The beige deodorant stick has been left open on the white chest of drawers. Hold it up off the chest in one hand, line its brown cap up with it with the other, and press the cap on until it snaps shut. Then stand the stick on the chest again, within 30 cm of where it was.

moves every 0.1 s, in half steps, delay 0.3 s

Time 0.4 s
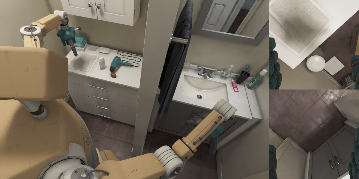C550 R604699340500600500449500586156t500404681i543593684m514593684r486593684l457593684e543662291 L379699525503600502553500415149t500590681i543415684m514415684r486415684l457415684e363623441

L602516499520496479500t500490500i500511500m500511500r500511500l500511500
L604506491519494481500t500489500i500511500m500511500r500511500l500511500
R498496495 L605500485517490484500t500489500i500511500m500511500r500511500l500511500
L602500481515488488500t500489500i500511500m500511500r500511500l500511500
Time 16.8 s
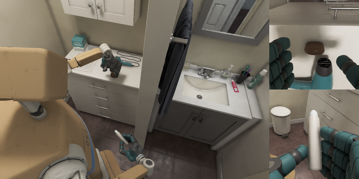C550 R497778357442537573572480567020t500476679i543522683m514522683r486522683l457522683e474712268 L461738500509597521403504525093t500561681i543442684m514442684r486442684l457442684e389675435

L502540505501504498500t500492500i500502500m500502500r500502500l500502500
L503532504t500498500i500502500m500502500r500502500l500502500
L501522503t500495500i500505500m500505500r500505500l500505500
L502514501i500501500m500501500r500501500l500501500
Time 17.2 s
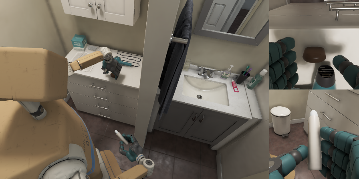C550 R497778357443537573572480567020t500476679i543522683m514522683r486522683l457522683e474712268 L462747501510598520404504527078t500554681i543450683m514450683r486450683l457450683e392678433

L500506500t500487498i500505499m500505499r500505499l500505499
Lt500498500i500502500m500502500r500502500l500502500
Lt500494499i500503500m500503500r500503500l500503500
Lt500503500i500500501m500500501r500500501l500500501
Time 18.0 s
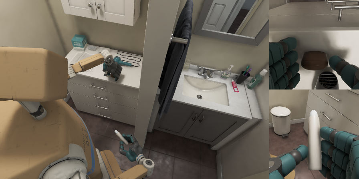C550 R496778357442537573572480567020t500476679i543522683m514522683r486522683l457522683e474712268 L462753502510597520404505528064t500545680i543455684m514455684r486455684l457455684e395681431

L501498503t500488500i500513499m500513499r500513499l500513499
Lt500488500i500513500m500513500r500513500l500513500
Lt500496499i500502499m500502499r500502499l500502499
Lt500488497i500503499m500503499r500502499l500503499
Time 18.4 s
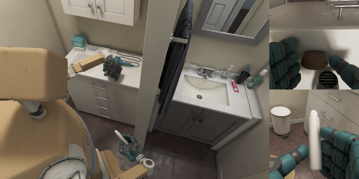C550 R497778357442537573572480567020t500476679i543522683m514522683r486522683l457522683e474712268 L462753503510597520404504528058t500543681i543460684m514460684r486460684l457460684e396681432

Lt500478493i500506498m500506498r500506498l500506498
Lt500474491i500510497m500510497r500509497l500510497
R500496496501500503500 L500490496t500477493r500510498
R502488492502502505500 L500466496t500477493i500512497m500513497r500513497l500512497
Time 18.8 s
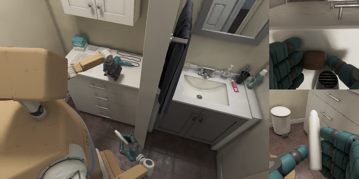C550 R497778357442537573572480567020t500476679i543522683m514522683r486522683l457522683e474712268 L463753503510597520404504528048t500538680i543465683m514465683r486465683l457465683e396680432

R506480489503502506500 L500442487
R507474486504504509500 L499436454497502496500
R508474484503504511500 L499450419495506493500
R509478482504502513500 L498468400490512488500
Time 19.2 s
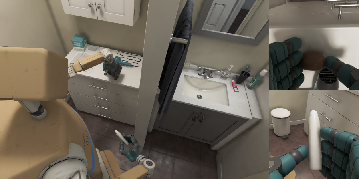C550 R497776356442534574573481566020t500476679i543522683m514522683r486522683l457522683e475712267 L463747502511597521404504528044t500535679i543466683m514465683r486465683l457466683e394678433

R508482484505502516500 L498482391488514485500
R502490492506502519500 L499492389484516483500
R493496501504500518500 L501496390484516483500
R486496509500502518500 L501500390482518482500
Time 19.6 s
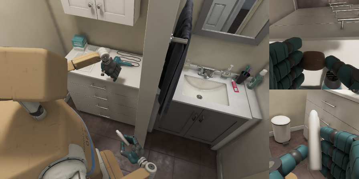C550 R499772353441527576576487564020t500476679i543522683m514522683r486522683l457522683e477712264 L463740483519597515407513534043t500535679i543466683m514466683r486466683l457466683e379676431

R482488513498502517500 L503500391483518480500
R479486514498504517500 L503500389482520479500
R479484514497504514500 L506500388480520478500
R482482513498504512500 L511498391480520478500
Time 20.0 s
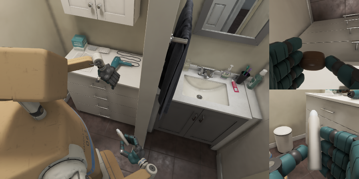C550 R497771354439518577578495563020t500476679i543522683m514522683r486522683l457522683e480711266 L463740463531595503413527542043t500535679i543466683m514466683r486466683l457466683e369674427

R487482511499504511500 L513496392478520477500
R491486509500504509500 L513494392478520477500
R492488507499502506500 L511494393478520477500
R494492503500502504500 L509492392476518476500
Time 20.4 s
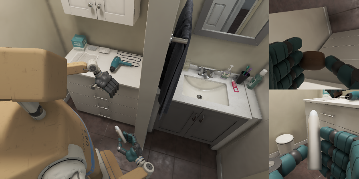C550 R493768358440513579580506560020t500476679i543522683m514522683r486522683l457522683e476712268 L466740436546587483427548549043t500535679i543466683m514466683r486466683l457466683e358675419

L507492391475516478500
L509492392477516479500
L510496390479514480500
L512504394483510485500
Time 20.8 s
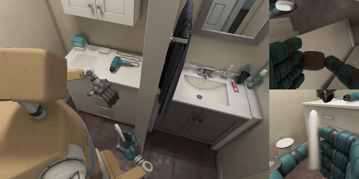C550 R492766359440511580580509559020t500476679i543522683m514522683r486522683l457522683e475712268 L468738414556574463443567548043t500535679i543466683m514466683r486466683l457466683e354681409

L516512400489508490500
L520522422494504495500
L522526448
L514518473
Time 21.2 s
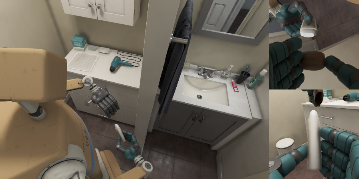C550 R492766359440511580580508559020t500476679i543522683m514522683r486522683l457522683e475712268 L470739394560563451455577544043t500535679i543466683m514466683r486466683l457466683e354689396

hold
R498496499
hold
hold
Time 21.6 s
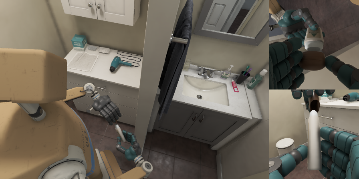C550 R492766359440511580580508559020t500476679i543522683m514522683r486522683l457522683e475712268 L474743384561561450456579543043t500535679i543466683m514466683r486466683l457466683e360699381

hold
R500498496
R500498496
Rt500520493m500487495r500487495
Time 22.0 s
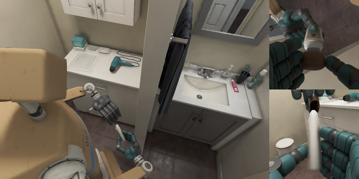C550 R492766359440511580580508559020t500476679i543522683m514522683r486522683l457522683e475712268 L473743385560561449456579543043t500535679i543466683m514466683r486466683l457466683e360699381

hold
R499496497
hold
L501500494497502501500
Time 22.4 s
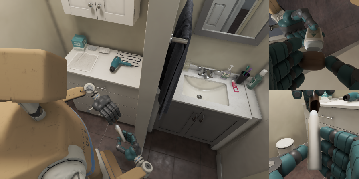C550 R492767359440511580580508559020t500475679i543522683m514522683r486522683l457522683e475712268 L474743385560561449456579543043t500535679i543466683m514466683r486466683l457466683e360699381

L502504488495504502500t500478494m500513497
L505506482491504500500
L504508479491504500500
L504510479493504501500
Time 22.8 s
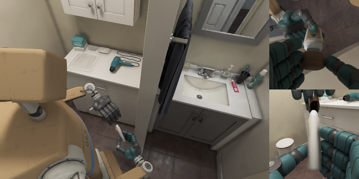C550 R492766359440511580580508559020t500475679i543522683m514522683r486522683l457522683e475712268 L474744384559561447456579542043t500535679i543466683m514466683r486466683l457466683e361700381

L509514478
L514516478
L513514480
L510510480
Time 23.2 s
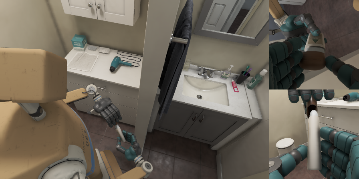C550 R492766359440511580580508559020t500475679i543522683m514522683r486522683l457522683e475712268 L475747380558558443457582539044t500536679i543466683m514466683r486466683l457466683e365703377

L507508483
L504504488
L501500494
hold
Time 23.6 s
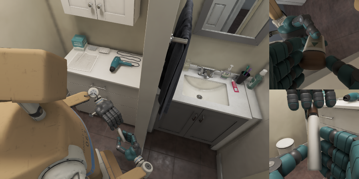C550 R492766359440511579580508559020t500475679i543522683m514522683r486522683l457521683e475712268 L478750376558558443457581539045t500536680i543466683m514466683r486466683l457466683e369705371

hold
L502502492
L505506487
L508506484
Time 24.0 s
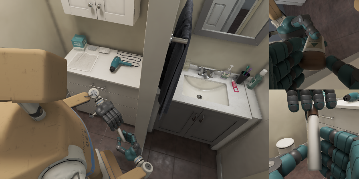C550 R492767358440511579580508559020t500475679i543522683m514522683r486522683l457521683e475712268 L478750376558558443457581539045t500536680i543466683m514466683r486466683l457466683e369705371

L508508484
L509510482
Rt500523491m500490497r500490497 L509510482
Lt500475492m500511498r500511498
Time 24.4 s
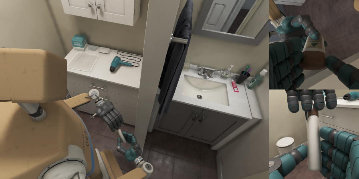C550 R493767357440512579580508559020t500475679i543522683m514522683r486522683l457521683e476712267 L479751375558558443457581540045t500536680i543466683m514466683r486466683l457466683e370706370

L505506487
hold
hold
hold
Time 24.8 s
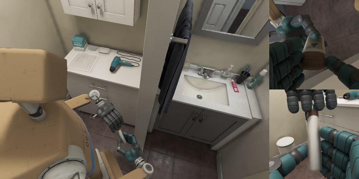C550 R493768357440512579580508559020t500476679i543522683m514522683r486522683l457522683e476712267 L479752374558558443457581540045t500536679i543466683m514466683r486466683l457466683e371706368

L499498497
L495488506
L491486509
L492488507
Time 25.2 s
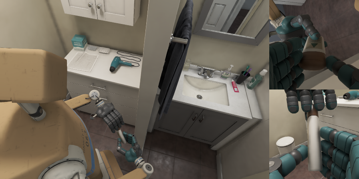C550 R493768357440512579580508559020t500476679i543522683m514522683r486522683l457522683e476712267 L479752374558558443457581539045t500536679i543466683m514465683r486465683l457466683e371706369

R497496501499500502500 L496490503
L498492499
hold
hold
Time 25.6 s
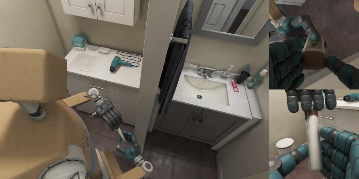C550 R492766359440511579580508559020t500476679i543522683m514522683r486522683l457522683e475712268 L477750376558558443457581539045t500536679i543465683m514465683r486465683l457465683e369705371

R500502496t500517493i500492497m500492497r500492497l500492497
Rt500506498i500497499m500497499r500497499l500497499
Rt500499500i500501500m500501500r500501500l500501500
Rt500499500i500501500m500501500r500501500l500501500
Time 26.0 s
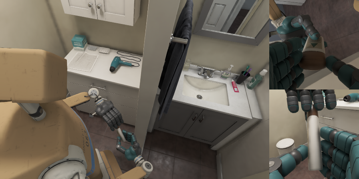C550 R492766359440511579580508559020t500476679i543522683m514522683r486522683l457522683e475712268 L478750376558559443457581539045t500536679i543465683m514465683r486465683l457465683e369705372

Rt500499500i500502500m500502500r500502500l500502500
R501502494t500498500i500503500m500503500r500503500l500502500 L498492499
R506508488t500494500i500506500m500507500r500507500l500506500 L490482511
R513516480t500486501i500511500m500511500r500513500l500511500 L478472525
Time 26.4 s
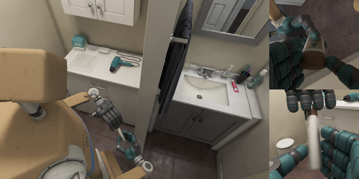C550 R492766359440511579580508559024t500474679i543524684m514524684r486524684l457524684e475712268 L477750376558559443457581540045t500536679i543465683m514465683r486465683l457465683e369705372

R521526468t500482501i500515500m500515500r500516500l500515500 L467458546
R527532462t500486501r500512500 L461450563
R526530464 L461452579502496505500
R522524471 L463460589502492510500
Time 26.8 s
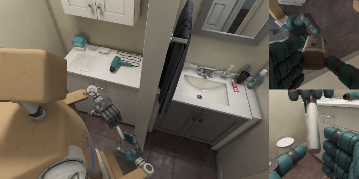C550 R495770355440511579580509559044t500465680i543534684m514534684r486534684l457534684e480711267 L473745382558558443457581539045t500536679i543465683m514465683r486465683l457465683e363700381

R511512483 L466468593504488513500
L466476595505484516500
R499498497 L467480598507484517500
L467480598506482519500
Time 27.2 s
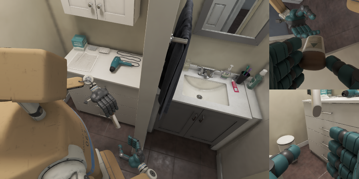C550 R499776349440511579580509559059t500457680i543541684m514541684r486541684l457541684e489709268 L465737401556563446450577538045t500536679i543465683m514465683r486465683l457465683e353683404

L467480598506482519500
L467480598508482520500
L465480597509480522500
L465478594508480524500
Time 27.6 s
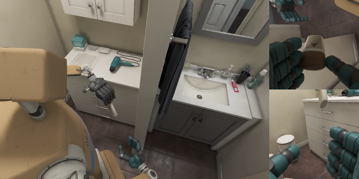C550 R499776349440511579580509559059t500456680i543541684m514541684r486541684l457541684e489709268 L459733420553572455436569534045t500536679i543465683m514465683r486465683l457465683e350669417

L465478594508480524500
L465476594508480524500
L465474594508480524500
L465474594509478525500
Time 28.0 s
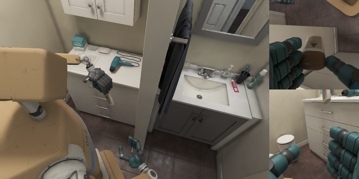C550 R499776349440511579580509559059t500456680i543541684m514541684r486541684l457541684e489709267 L451730444544583467420553527045t500536679i543465683m514465683r486465683l457465683e352648430

L466474593512478524500
L467472593512480524500
L471472595512482524500
L475472595513482523500
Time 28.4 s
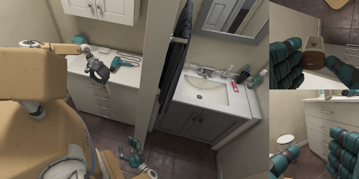C550 R499776349440511579580509559059t500456680i543541684m514541684r486541684l457541684e489709267 L444726463534591476409538517045t500536679i543465683m514465683r486465683l457465683e355641435

L479474597514480521500
L482474596516480517500
L486474596517482515500
L490476598519484515500
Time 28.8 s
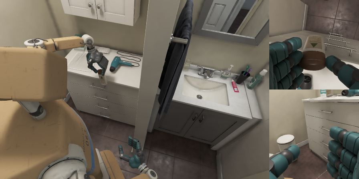C550 R499776349440511579580509559059t500456680i543541684m514541684r486541684l457541684e489709267 L438721485520597488402521506045t500536679i543465683m514465683r486465683l457465683e361641439

L494480598519486512500
L495484597518486509500
L492492588516490508500
L492504577512494506500
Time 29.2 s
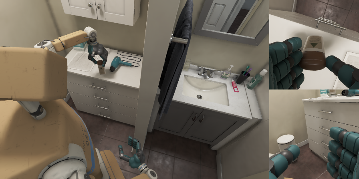C550 R499776349440511579580509559059t500456680i543541684m514541684r486541684l457541684e489709267 L436716510510599503401510494045t500536679i543465683m514465683r486465683l457465683e376648444

R497496496 L490520558507496504500
L491532538
L496538516
L500538500
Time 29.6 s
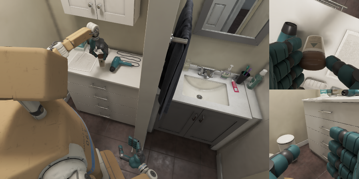C550 R499776349440511579580509559059t500456680i543541684m514541684r486541684l457541684e489709267 L434716526505599510401507488045t500536679i543465683m514465683r486465683l457465683e387651446

L501530494
L499518493
L498506495503500499500
hold
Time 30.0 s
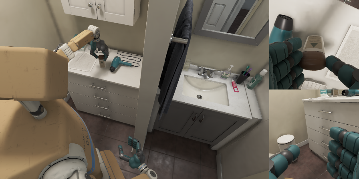C550 R499776349440511579580509559059t500456680i543541684m514541684r486541684l457541684e489710267 L433725530505599511401506488045t500536679i543465683m514465683r486465683l457465683e396654447

hold
hold
hold
hold
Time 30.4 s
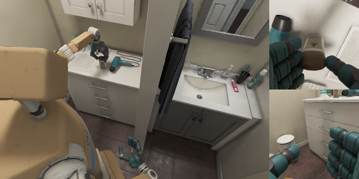C550 R499776349440511579580509559059t500456680i543541684m514541684r486541684l457541684e489710267 L433726530505599512401506488045t500536679i543465683m514465683r486465683l457465683e396655447

R498498499 L497494492
hold
hold
hold
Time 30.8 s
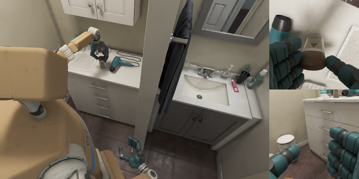C550 R499776349440511579580509559059t500456680i543541684m514541684r486541684l457541684e489709267 L433726530505599512401507488045t500536679i543465683m514465683r486465683l457465683e395655446

L500496496
hold
L498498495
hold
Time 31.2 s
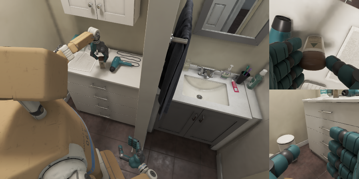C550 R499776350440511579580509559059t500456680i543541684m514541684r486541684l457541684e489709267 L433726530505599512401507488045t500536679i543465683m514465683r486465683l457465683e395655446

hold
L498496495t500488497i500506499m500506499r500506499l500506499
Lt500500499i500500501m500500501r500500501l500500501
Lt500501500i500499500m500499500r500499500l500499500
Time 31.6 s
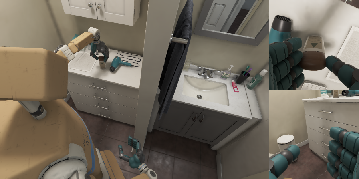C550 R499776349440511579580509559059t500456680i543541684m514541684r486541684l457541684e489709267 L433727530505599512401506488045t500536679i543465683m514465683r486465683l457465683e395655446

Lt500501500i500498500m500498500r500498500l500499500
L497496496t500502500i500498499m500498499r500498499l500498499
L497492496t500502500i500498499m500497499r500497499l500498499
L498482495t500510501i500492500m500491500r500491500l500492500
